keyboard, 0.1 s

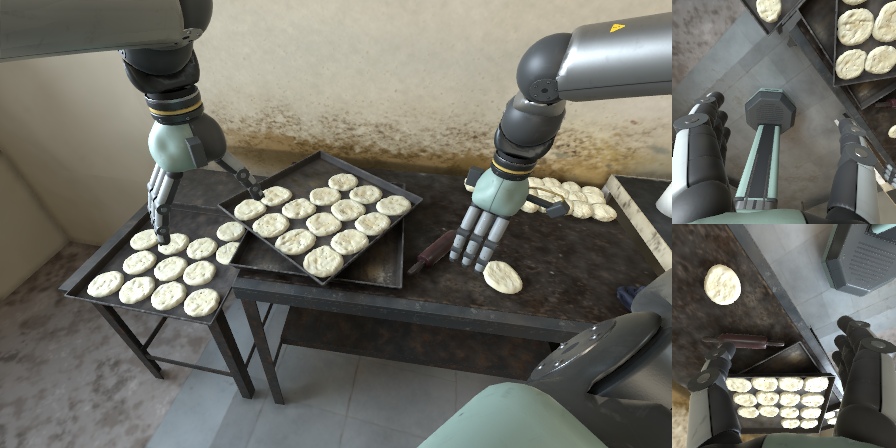R 271 427 436, 0 100 0, -62 0 -78, 118, tips 0 -69 146, 23 67 147, 0 67 147, -23 67 147. L -191 314 386, 0 100 0, 83 0 55, 126, tips 0 76 145, 23 -74 147, 0 -74 147, -23 -74 147. Camera 1433, 0 67 74, 100 0 0

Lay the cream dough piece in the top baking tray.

R> d15 f1 w10 q7 x1 thumb 0 5 1 index 0 -2 1 middle 0 -2 1 ring 0 -2 1
